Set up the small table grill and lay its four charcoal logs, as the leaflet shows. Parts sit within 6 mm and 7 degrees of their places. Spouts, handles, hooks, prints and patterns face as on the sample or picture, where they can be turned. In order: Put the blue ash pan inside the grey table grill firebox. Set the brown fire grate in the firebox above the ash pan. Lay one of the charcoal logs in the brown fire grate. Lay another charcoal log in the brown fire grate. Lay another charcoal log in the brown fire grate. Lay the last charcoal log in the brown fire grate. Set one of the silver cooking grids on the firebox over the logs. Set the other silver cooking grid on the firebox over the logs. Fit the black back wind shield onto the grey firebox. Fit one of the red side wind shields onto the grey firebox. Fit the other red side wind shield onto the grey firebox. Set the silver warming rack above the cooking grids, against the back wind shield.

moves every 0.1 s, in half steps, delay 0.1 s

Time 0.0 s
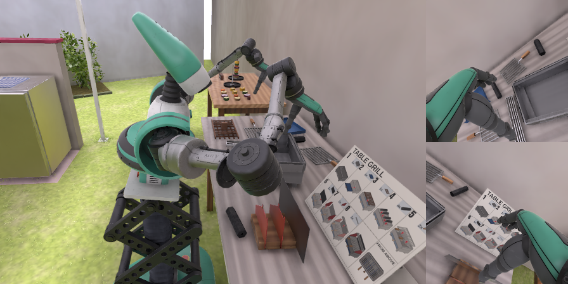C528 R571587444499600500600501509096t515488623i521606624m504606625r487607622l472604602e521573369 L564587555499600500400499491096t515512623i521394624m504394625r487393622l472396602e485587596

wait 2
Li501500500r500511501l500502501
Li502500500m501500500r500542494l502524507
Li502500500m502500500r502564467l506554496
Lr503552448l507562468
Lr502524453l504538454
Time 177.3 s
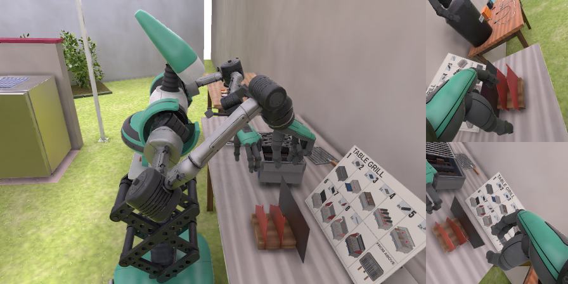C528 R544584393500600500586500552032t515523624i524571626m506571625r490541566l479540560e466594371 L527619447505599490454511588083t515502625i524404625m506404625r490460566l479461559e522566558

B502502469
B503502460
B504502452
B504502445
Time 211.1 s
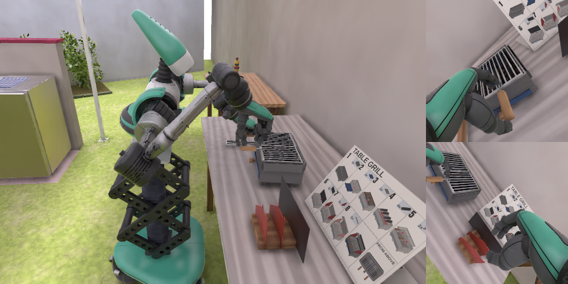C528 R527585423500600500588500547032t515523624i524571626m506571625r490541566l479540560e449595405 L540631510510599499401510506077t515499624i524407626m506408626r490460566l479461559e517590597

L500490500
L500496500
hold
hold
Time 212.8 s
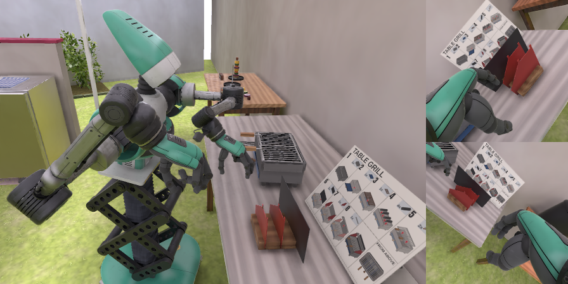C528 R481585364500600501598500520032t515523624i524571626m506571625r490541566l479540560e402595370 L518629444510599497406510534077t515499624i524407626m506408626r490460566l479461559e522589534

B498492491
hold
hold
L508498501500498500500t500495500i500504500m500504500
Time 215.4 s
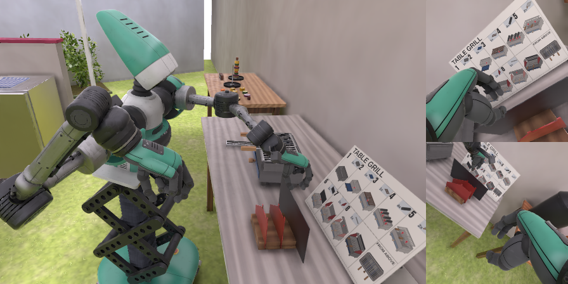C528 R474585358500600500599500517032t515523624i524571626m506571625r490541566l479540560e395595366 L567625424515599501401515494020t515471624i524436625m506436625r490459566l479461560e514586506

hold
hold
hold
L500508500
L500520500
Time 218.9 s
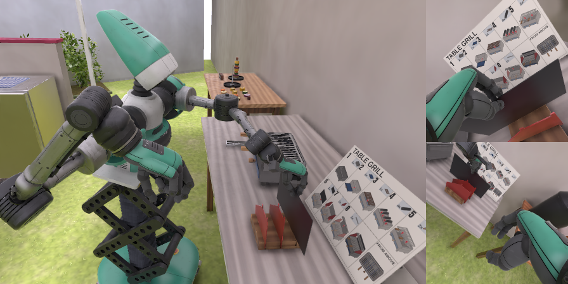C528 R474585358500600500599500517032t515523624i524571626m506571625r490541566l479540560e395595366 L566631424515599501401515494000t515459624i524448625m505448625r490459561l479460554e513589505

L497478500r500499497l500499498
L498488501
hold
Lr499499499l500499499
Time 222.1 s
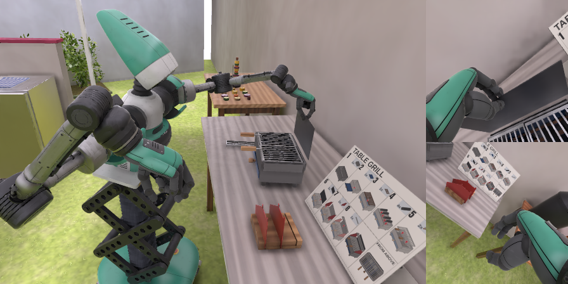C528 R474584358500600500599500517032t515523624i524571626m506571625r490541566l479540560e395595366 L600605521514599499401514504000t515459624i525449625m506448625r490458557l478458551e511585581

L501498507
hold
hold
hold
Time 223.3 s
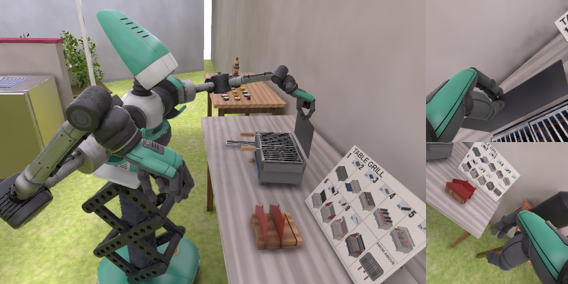C528 R474585358500600500599500517032t515523624i524571626m506571625r490541566l479540560e395595366 L601607524514599500401514504000t515459624i525449625m506448625r490458557l478458551e511585582

L497506500
L497506500
L497506500
L497504500
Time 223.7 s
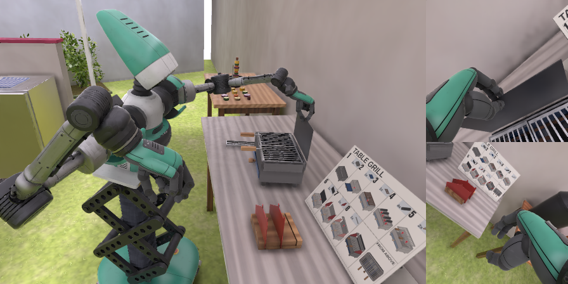C528 R474585358500600500599500517032t515523624i524571626m506571625r490541566l479540560e395595366 L601609524514599501401514504000t515459624i525449625m506448625r490458557l478458551e510586582

L496502501
L491498502
L487496503
L487496500
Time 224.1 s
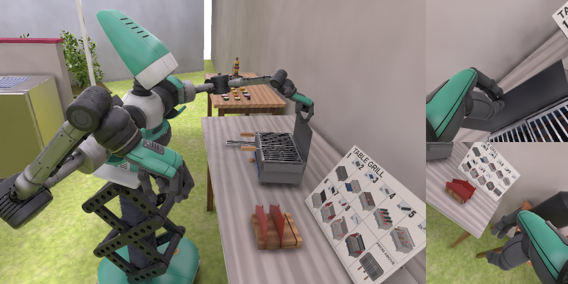C528 R475585358500600500599500517032t515523624i524571626m506571625r490541566l479540560e395595366 L600611524514599501401514504000t515459624i524449625m506448625r490458557l478458551e510587583

L490498500
L494500499
L497504500
L497506500
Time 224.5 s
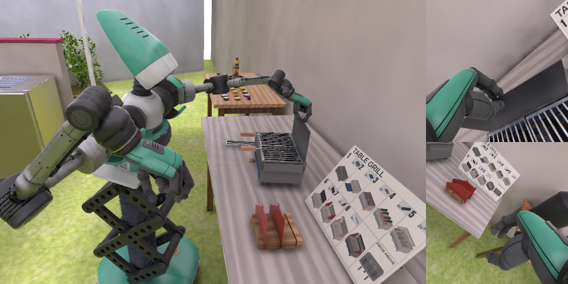C528 R474585358500600500599500517032t515523624i524571626m506571625r490541566l479540560e395595366 L598611524514599501401514504000t515459624i525449625m506448625r490458557l478458551e509587584

L498508501
L500506500
L500506500
L503506500
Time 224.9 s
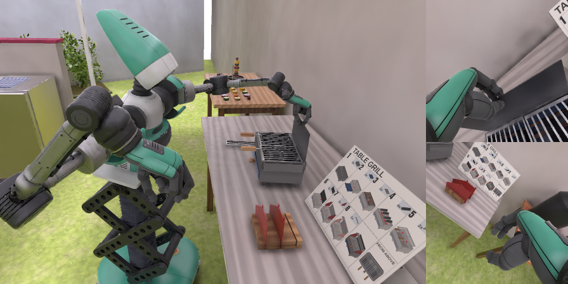C528 R474585358500600500599500517032t515523624i524571626m506571625r490541566l479540560e395595366 L598614524514599501401514504000t515459624i525449625m506448625r490458557l478458551e509588584

L503508500
L502508499
L502506499498500501500
L502506499
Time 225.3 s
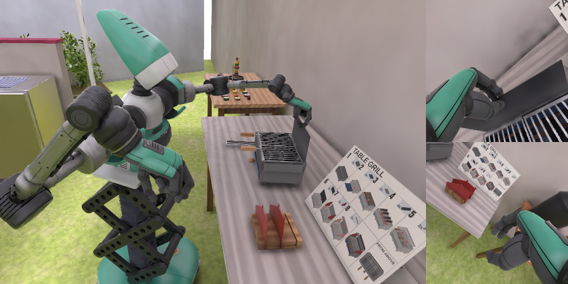C528 R474585358500600500599500517032t515523624i524571626m506571625r490541566l479540560e395595366 L599616524514599501401514504000t515459624i524449625m506448625r490458557l478458551e509589584

L500506500501500502500
L500506500501500502500
L500502500
hold
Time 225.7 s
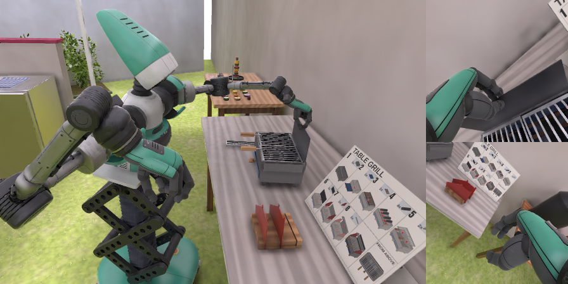C528 R474585358500600500599500517032t515523624i524571626m506571625r490541566l479540560e395595366 L600618524512599501401512504000t515459624i524449625m506448625r490458557l478458551e509590584

hold
L498498501t504470484i495516492m498516490r500499499
Lt501487495i498507497m499507496
Lt500501500i501500500m499500500r500501500
Li501499500m500499500r500501500
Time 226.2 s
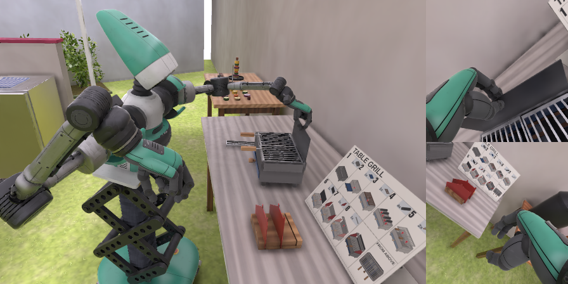C528 R474585358500600500599500517032t515523624i524571626m506571625r490541566l479540560e395595366 L600619524512599500401512504000t515459624i523448625m507448625r490457556l478458551e509590584

L499498498t500501500i500498500m500498500
Lt500501500i500498500m500498500
Lt500504500i501495500m500495500r500500501
Lt500509500i500490500m500490500r500501504l500500503
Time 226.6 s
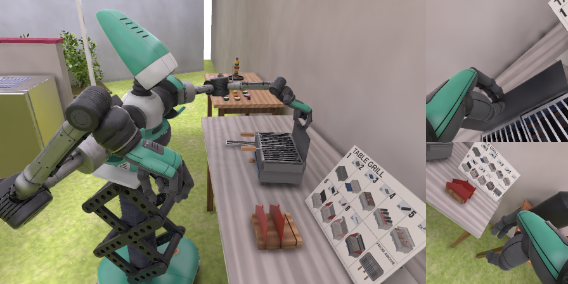C528 R474585358500600500599500517032t515523624i524571626m506571625r490541566l479540560e395595366 L600619524512599500401512504001t515462624i524446625m506445625r490458556l478458551e509590584

Lt500508500l501502505
Lt500505500r500501507l501502506
Ll500501503
Lr500500504l500500502
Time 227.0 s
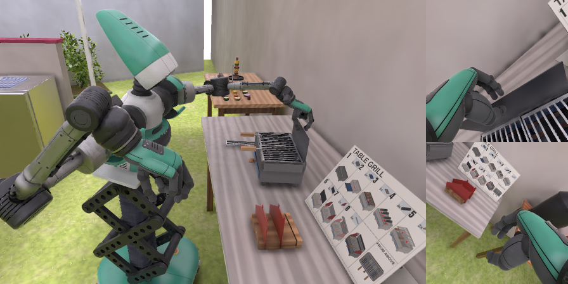C528 R474585358500600500599500517032t515523624i524571626m506571625r490541566l479540560e395595366 L600619524512599500401512504019t515470624i524437625m506436625r490460561l479460556e509590584

Li499500500r500500502l500500502
L498496501r500500502
L498494501
L498486501l500501501
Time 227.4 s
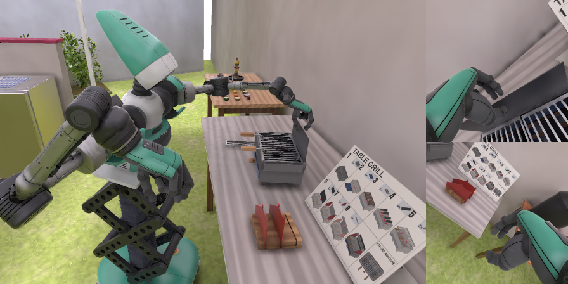C528 R474585358500600500599500517032t515523624i524571626m506571625r490541566l479540560e395595366 L600618524512599501401512504020t515470624i523436625m506435625r490460566l478460559e509590584

L497478500
L496468498e500482500
L494462499l501500500
L496466501
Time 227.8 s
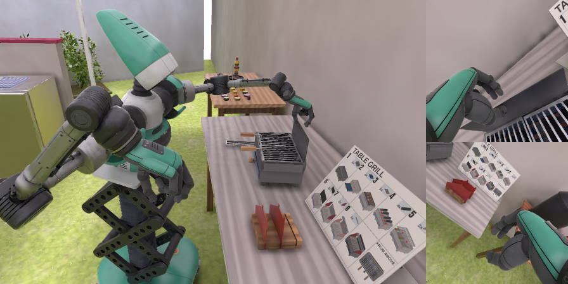C528 R474585358500600500599500517032t515523624i524571626m506571625r490541566l479540560e395595366 L599613524512599500401512504020t515470624i523436625m506435625r490460566l478461560e510588584

L497474500
L498486501
hold
hold
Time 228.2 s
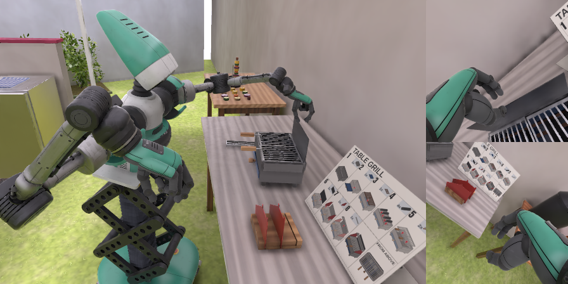C528 R474584358500600500599500517032t515523624i524571626m506571625r490541566l479540560e395595366 L598609524512599501401512504020t515470624i523436625m506435625r490460566l479461559e510586583

hold
hold
L500500500
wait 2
L497500492
L491500485
L483498468
L473496452
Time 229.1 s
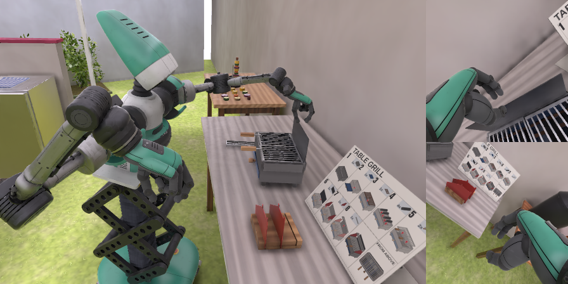C528 R474585358500600500599500517032t515523624i524571626m506571625r490541566l479540560e395595366 L598609522512599500401512504020t515470624i523436625m506435625r490460566l479461559e510586583

L463498433500498503500
L455504419
L452510411e522494460
L449516408500498500500e521494458
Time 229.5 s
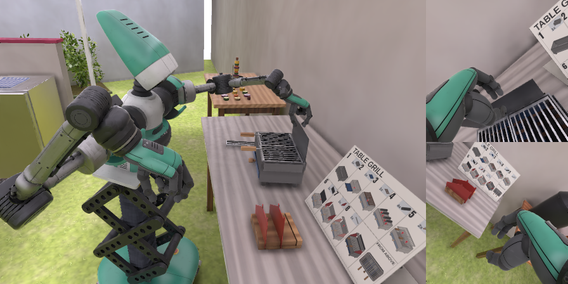C528 R474585358500600500599500517032t515523624i524571626m506571625r490541566l479540560e395595366 L590609509511599500401511503020t515470624i523436625m506435625r490460566l479461559e513586578

L449518408
L449522408
L449524408
L449524408500498503500e521500433
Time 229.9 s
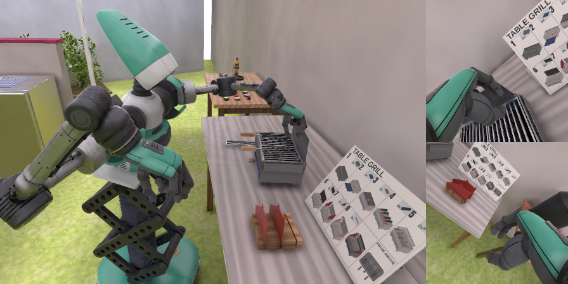C528 R474585358500600500599500517032t515523624i524571626m506571625r490541566l479540560e395595366 L579613489512599500401512502020t515470624i523436625m506435625r490460566l479461559e518585567

L449524408e519498430
L449524408e515502428
L449524408e511506423
L447524409498498501500e506506417
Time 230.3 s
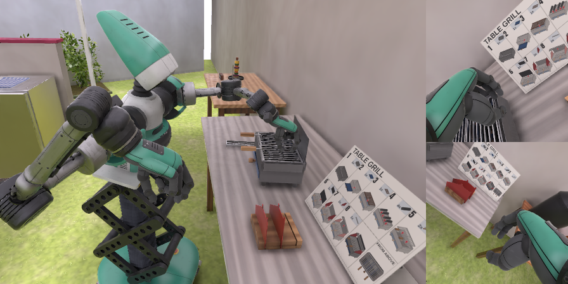C528 R474585358500600500599500517032t515523624i524571626m506571625r490541566l479540560e395595366 L568618469510599501401510501020t515470624i523436625m506435625r490460566l479461559e522586552

L447524409e502506415
L449524408500498500500e497506414
L449526408e490508409
L449522408e484506411
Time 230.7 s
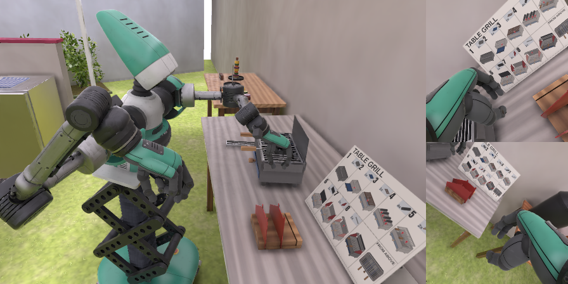C528 R474585358500600500599500517032t515523624i524571626m506571625r490541566l479540560e395595366 L557624449510600501400510500020t515470624i523436625m506435625r490460566l479461559e522587534

L450522412498498501500e478506413
L454524417e474506417
L459518428e472490428
L468514442e475486448
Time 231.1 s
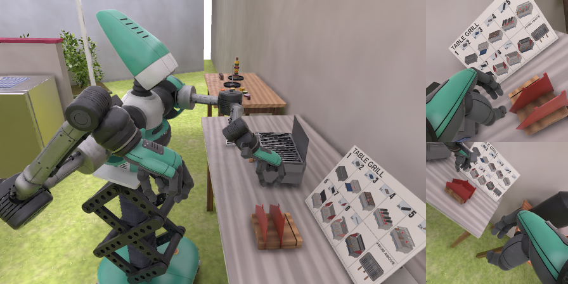C528 R474584358500600500599500517032t515523624i524571626m506571625r490541566l479540560e395595366 L546629430509600501400509498020t515470624i523436625m506435625r490460566l479461559e518588515

L479508463e483492465
L487506480
L495502491
hold
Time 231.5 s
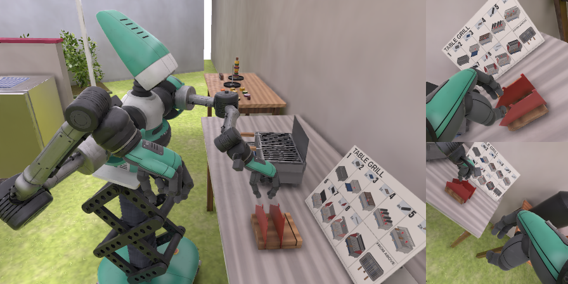C528 R474585358500600500599500517032t515523624i524571626m506571625r490541566l479540560e395595366 L541632420509600500400509498020t515470624i523436625m506435625r490460566l479461559e514587506

hold
hold
L498508501499498498500
L498520501499496496500
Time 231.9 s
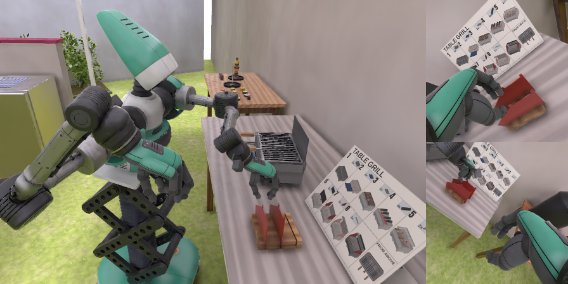C528 R474585358500600500599500517032t515523624i524571626m506571625r490541566l479540560e395595366 L541632420509600500400509498020t515470624i523436625m506435625r490460566l479461559e513587505

L498534501501494494500
L498540501501494494500
L498540501501496494500
L498534501
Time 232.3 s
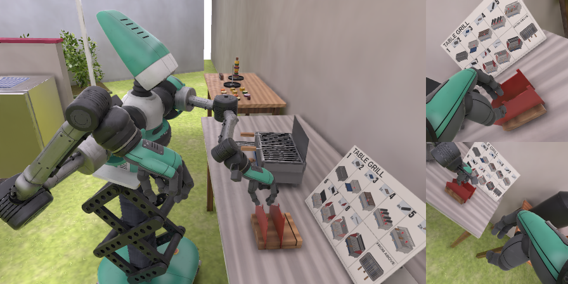C528 R474585358500600500599500517032t515523624i524571626m506571625r490541566l479540560e395595366 L540639420513599501401513494020t515470624i523436625m506435625r490460566l479461559e513590504

L500526500
L500522500
L500514500
L500508500
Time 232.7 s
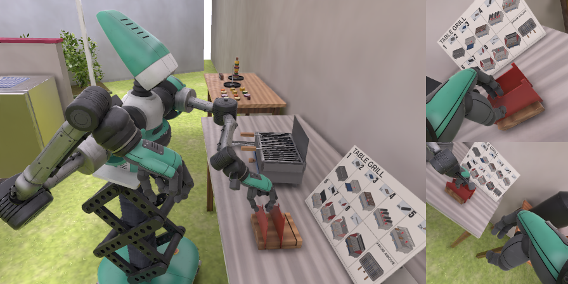C528 R474585358500600500599500517032t515523624i524571626m506571625r490541566l479540560e395595366 L540645420514599501401514494020t515470624i523436625m506435625r490460566l479461559e512593504

hold
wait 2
Lt500496500i500504500m500505500
hold
Lt500496500i500504500m500506500
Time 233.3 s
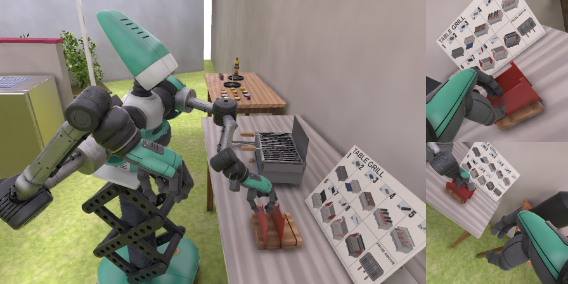C528 R474585358500600500599500517032t515523624i524571626m506571625r490541566l479540560e395595366 L540646420514599501401514494018t515470624i523437625m506436626r490460566l479461559e512594504

Lt500496500i500504500m500506500
Lt500496500i500504500m500506500
Lt500496500i500504500m500506499
Lt500496500i500505500m500505499
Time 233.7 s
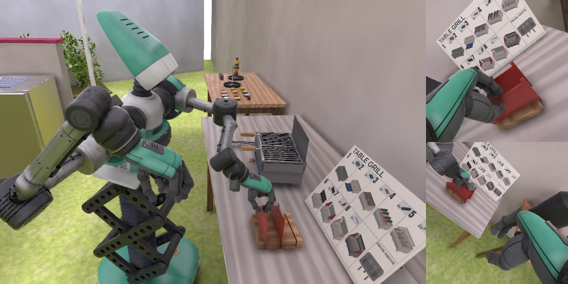C528 R474585358500600500599500517032t515523624i524571626m506571625r490541566l479540560e395595366 L540646420514599501401514494006t515465624i523442625m506444626r490460566l479461559e512594504

Lt500496500i500505500m500504500
Lt500501500i500505500m500500501
Lt501493498i499502499m500503498r500500499
Lt502478491i498508496m499510494r500500497l500500498
